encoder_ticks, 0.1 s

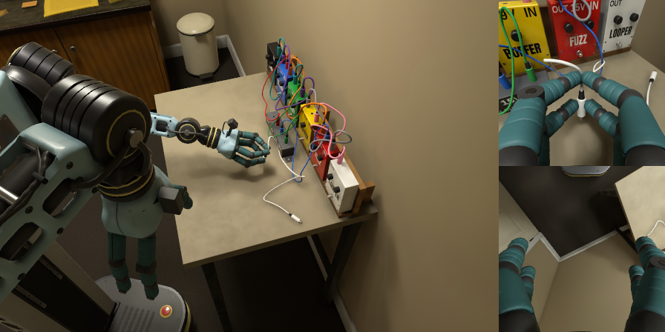R joints 123 21 -92 92 121 -98 -18, 411 -31 445, 0 0 -100, 0 100 0, 112, tips 19 -66 131, 19 66 131, -19 66 131, -19 -66 131. L joints -34 28 17 103 -108 6 -130, 449 451 78, 94 9 -33, 9 -100 0, 0, tips 19 7 131, 19 -7 131, -19 -11 131, -19 10 131. Torso joints 757. Base. Camera 601 -224 888, -17 60 -78, 97 23 -4
3444,2289,997,3091,3424,928,1845,112,19,-66,131,19,66,131,-19,66,131,-19,-66,131,1660,2361,2243,3215,814,2116,574,0,19,7,131,19,-7,131,-19,-11,131,-19,10,131,757,0,0,2048

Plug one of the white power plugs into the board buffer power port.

3444,2289,997,3091,3424,929,1845,112,19,-66,131,19,66,131,-19,66,131,-19,-66,131,1757,2159,2302,3182,671,2101,553,0,19,2,130,19,-1,129,-19,-4,129,-19,3,128,757,0,0,2048
